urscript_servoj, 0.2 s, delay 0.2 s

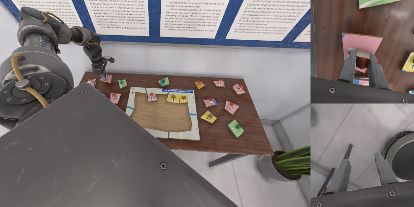R joints 96 71 -123 108 -64 -6 -141, 400 -497 882, 0 0 -100, -100 6 0, 44. L joints 83 74 -125 65 -50 15 -150, 368 716 820, 0 0 -100, -83 -56 0, 21. Torso joints 787. Base. Head 40 57. Camera 104 46 1469, 41 35 -84, 64 -77 0
servoj([1.6823, 1.2317, -2.1424, 1.8822, -1.1086, -0.1044, -2.4682]) # right
rq_move(154) # right
servoj([1.4489, 1.2978, -2.1825, 1.1316, -0.8770, 0.2560, -2.6100]) # left
rq_move(206) # left
set_torso([0.787])
set_base([0.000, 0.000, 0.0000])
set_head([0.6994, 0.9994])

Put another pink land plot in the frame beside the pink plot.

servoj([1.6820, 1.2309, -2.1423, 1.8809, -1.1085, -0.1036, -2.4685]) # right
servoj([1.5169, 1.3887, -2.0208, 1.4344, -1.0712, 0.0578, -1.8188]) # left
rq_move(224) # left
